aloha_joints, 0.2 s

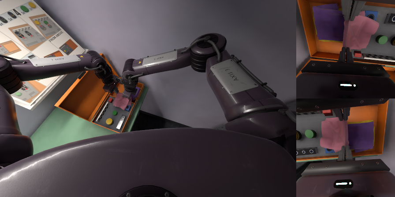R joints 88 2 -114 81 -53 -5 103, 478 93 110, 14 20 -97, 91 -41 5, 2. L joints 91 35 -117 87 -60 3 28, 519 181 109, 3 -7 -100, -91 42 -5, 2. Torso joints 801. Base. Head -6 62. Camera 122 -5 713, 47 -5 -88, -10 -99 0
[1.593, 0.617, -2.035, 1.526, -1.046, 0.052, 0.486, 0.02, 1.534, 0.039, -1.984, 1.422, -0.930, -0.088, 1.806, 0.02, 0.801, 0.000, 0.000, 0.000, -0.101, 1.079]

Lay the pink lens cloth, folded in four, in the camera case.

[1.567, 0.576, -2.035, 1.453, -1.022, 0.055, 0.463, 0.02, 1.523, 0.031, -2.003, 1.375, -0.914, -0.094, 1.770, 0.02, 0.801, 0.000, 0.000, 0.000, -0.101, 1.079]
